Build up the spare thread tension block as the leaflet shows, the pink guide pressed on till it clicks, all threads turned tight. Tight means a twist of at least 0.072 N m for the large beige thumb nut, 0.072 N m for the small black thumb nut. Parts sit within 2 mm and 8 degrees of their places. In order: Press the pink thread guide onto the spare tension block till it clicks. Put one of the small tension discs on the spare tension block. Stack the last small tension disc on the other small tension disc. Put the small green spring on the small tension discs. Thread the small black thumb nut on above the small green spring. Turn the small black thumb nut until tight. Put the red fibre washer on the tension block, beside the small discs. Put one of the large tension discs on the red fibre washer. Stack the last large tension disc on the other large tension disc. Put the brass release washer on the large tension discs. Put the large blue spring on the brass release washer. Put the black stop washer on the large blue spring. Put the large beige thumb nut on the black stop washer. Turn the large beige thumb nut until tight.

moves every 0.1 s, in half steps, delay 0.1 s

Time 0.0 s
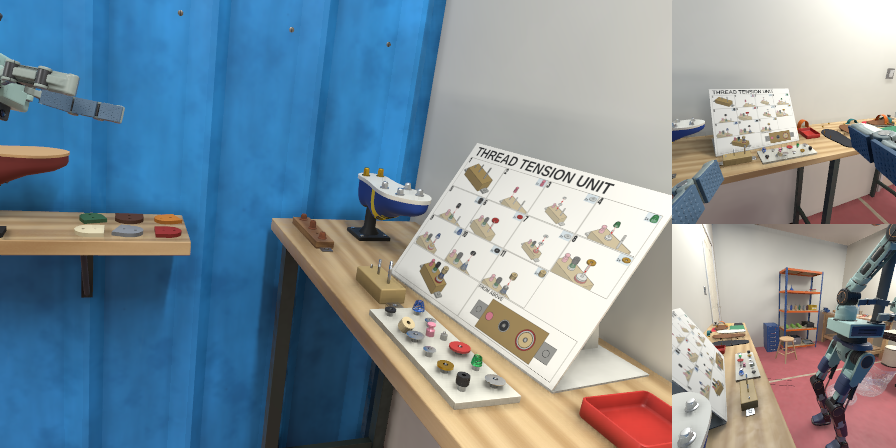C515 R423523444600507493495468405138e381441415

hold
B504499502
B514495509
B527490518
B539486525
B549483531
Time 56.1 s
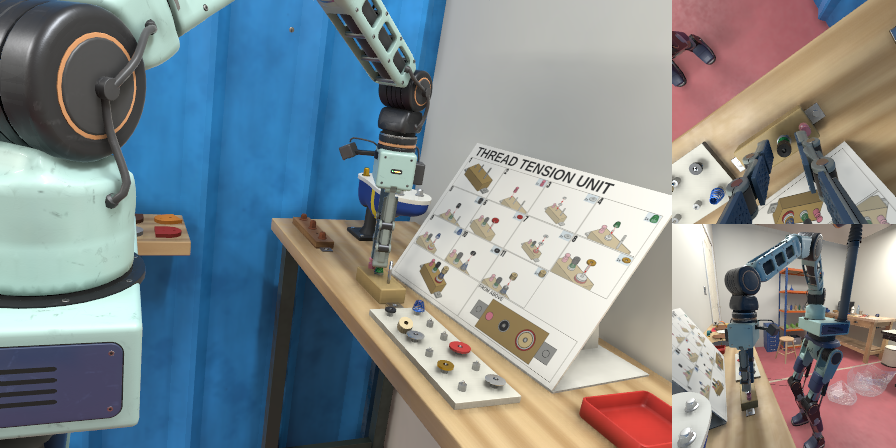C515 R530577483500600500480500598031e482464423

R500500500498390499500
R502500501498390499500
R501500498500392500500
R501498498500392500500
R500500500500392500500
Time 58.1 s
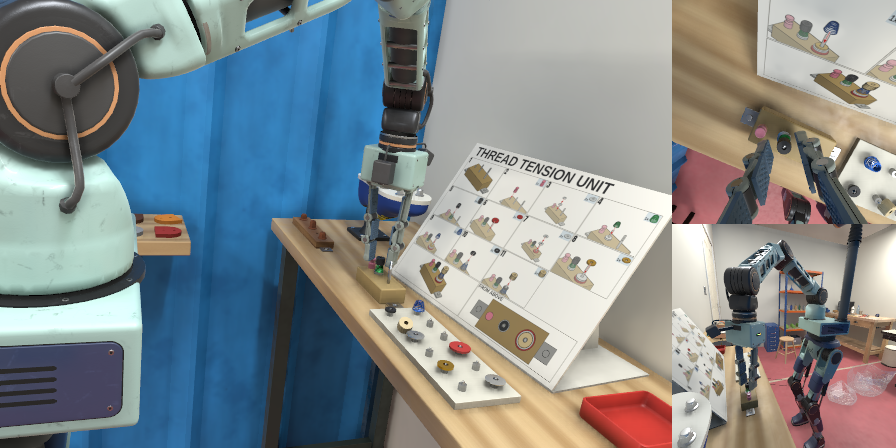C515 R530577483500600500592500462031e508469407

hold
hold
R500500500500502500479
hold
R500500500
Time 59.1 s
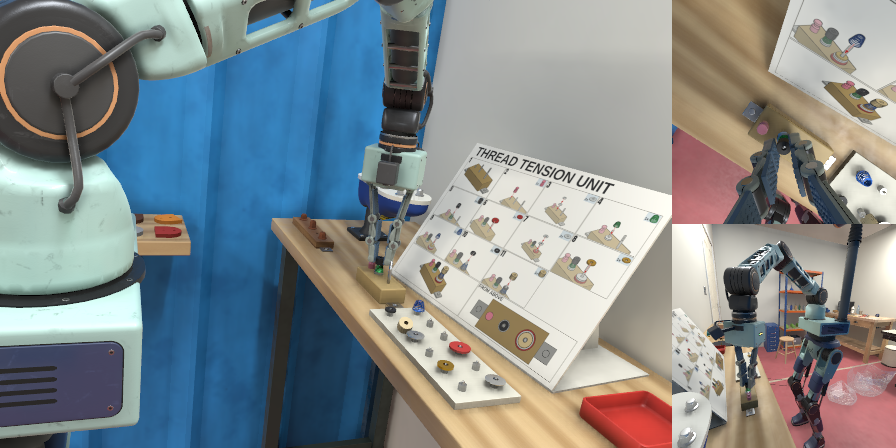C515 R530577483500600500593500463015e508469407

R500500500502588501500
R499500502502606501500
R499500502502608501500
R499500502500610500500
R499500502499610502500
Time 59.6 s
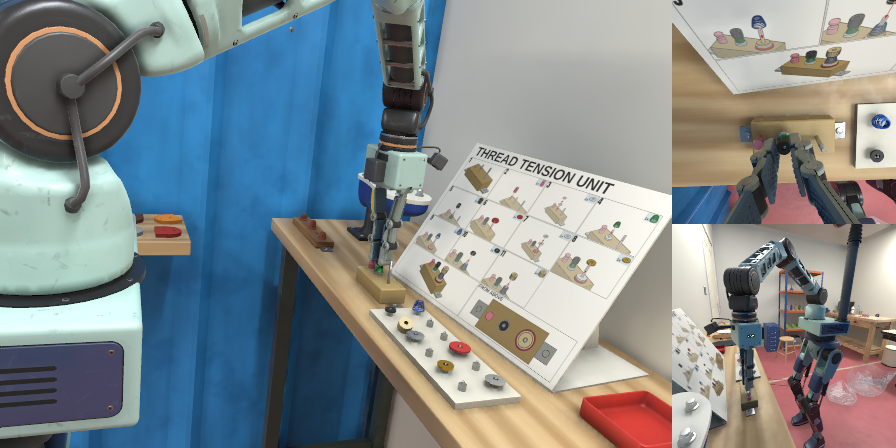C515 R530577483500600500534500406015e503466410

R499500502501610503500
R499500502502610501500
R497500501500608500500
R497500501500608500500
R497500501500608500500
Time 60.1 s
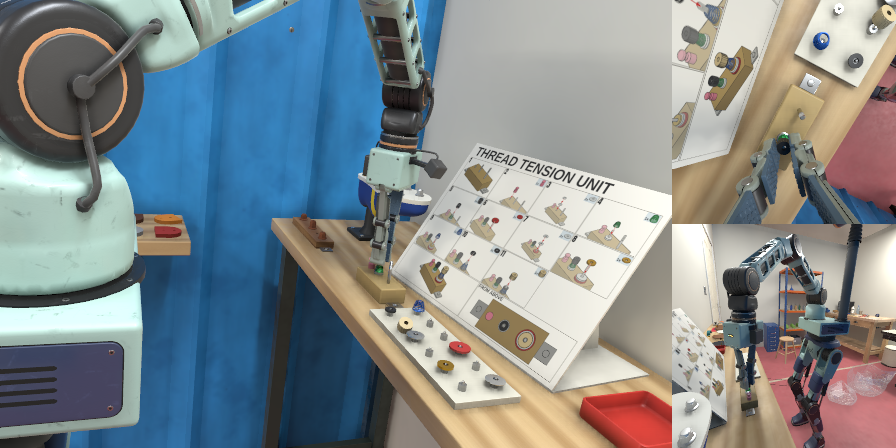C515 R530577483500600500436500423015e496464414

R497500501502610501500e468494520
R496500502502610501500
R496500502499610502500
R496500502499608502500
R496500502502610501500
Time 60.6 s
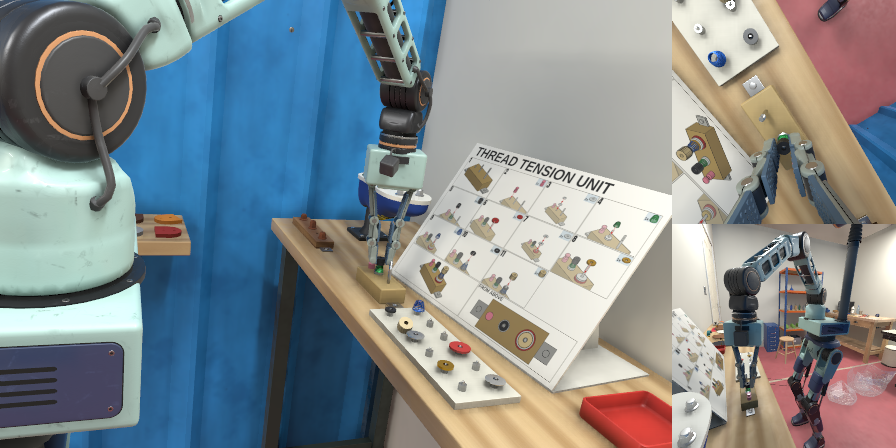C515 R531577483500600500402500517015e489463419

R496500502502610501500
R496500502501608503500
R496500502501610503500
R496500502502610501500
R495500504502608501500
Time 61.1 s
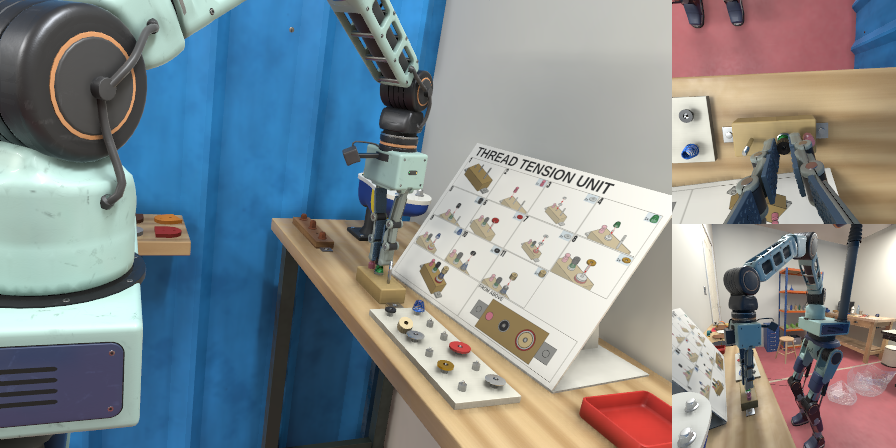C515 R531577483500600500466500594015e482464423

R495500504501610503500
R493502503501610503500
R493502503502610501500
R493502503502608501500e469510518
R493502503501610503500
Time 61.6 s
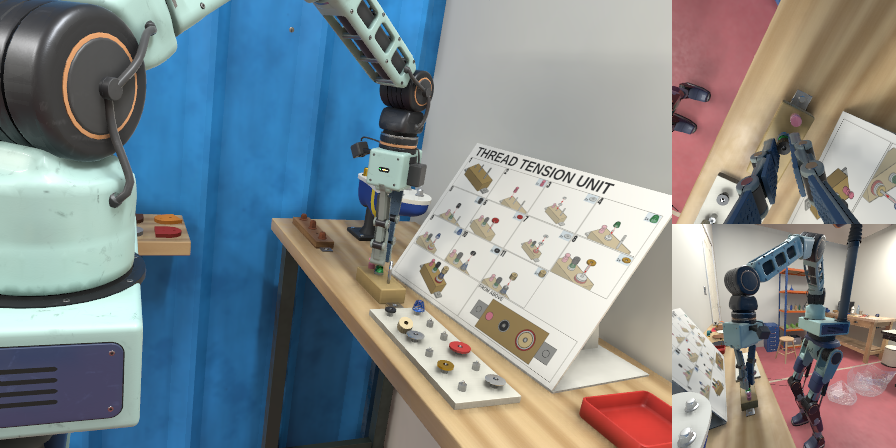C515 R531577483500600500565500576015e475466427

R493502503501608503500
R493502503501608503500
R493502503499608502500
R493502503499604502500
R493502503501564503500
